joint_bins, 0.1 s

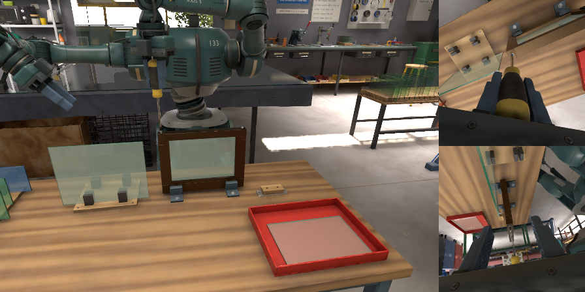R joints 106 81 -94 89 -46 99 -82, 391 -376 1077, -9 65 -76, -99 -14 0, 53. L joints 120 -13 -94 65 121 -94 40, 391 -143 1121, 0 1 -100, 60 80 1, 29. Torso joints 380. Base. Camera 1179 -112 1279, -90 17 -41, 18 98 1

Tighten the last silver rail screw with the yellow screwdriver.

128 128 128 128 128 128 128 122 126 128 131 128 124 126 85 3 128 128 128 128
